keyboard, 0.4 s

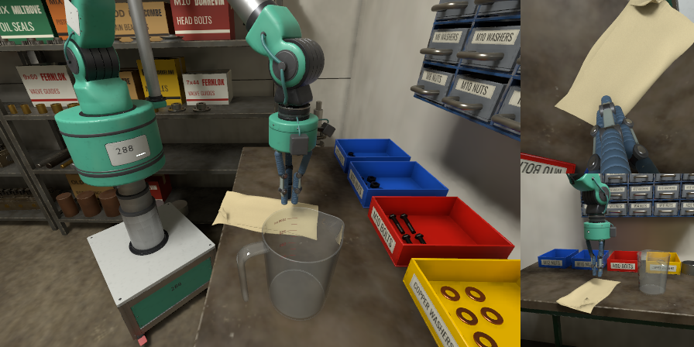R 63 341 494, -1 100 0, -90 -1 43, 13. Camera 1261, -1 48 87, 100 2 0

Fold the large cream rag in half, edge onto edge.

> d26 f36 s2
